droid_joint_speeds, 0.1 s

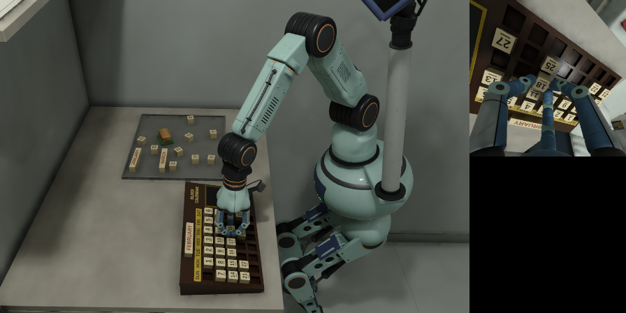R joints -39 24 103 -5 38 -47, 372 335 66, 5 11 -99, 1 99 11, 18, tips 0 -30 148, 9 6 147, -9 6 148. Torso joints 198. Base. Camera 443 1186 960, -7 -80 -60, -100 7 2

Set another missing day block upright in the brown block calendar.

[0.04, 0.01, -0.01, 0.01, 0.00, -0.05, 0.97, 0.000, 0.000, 0.000, 0.000, 0.000, 0.000, 0.000, 0.000, 0.000, 0.000, 0.000, 0.000, 0.00]
